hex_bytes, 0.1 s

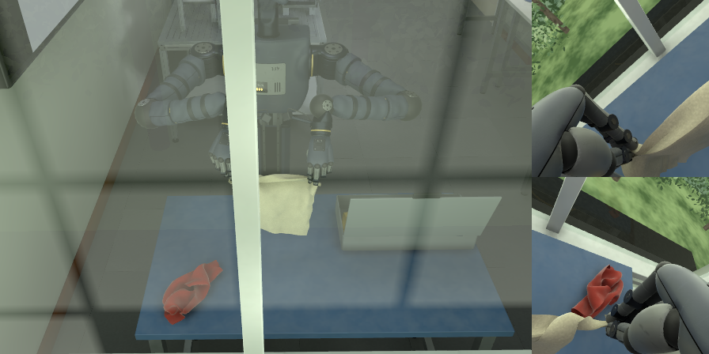R -122 960 1279, 0 100 0, -35 0 -94, 0, tips 16 41 125, 21 51 126, 5 40 122, -10 43 56, -22 42 51. L 127 981 1279, 0 100 0, 10 0 99, 0, tips 12 -40 125, 24 -46 124, 6 -51 126, -10 -43 56, -22 -41 51. Base. Camera 1272, -1 60 80, 100 2 0

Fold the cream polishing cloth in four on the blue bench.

800800800800800800FFF800800800800800800800800800800800800800800800800800800800800800FFF800800800800800800800800800800800800800800800800800800
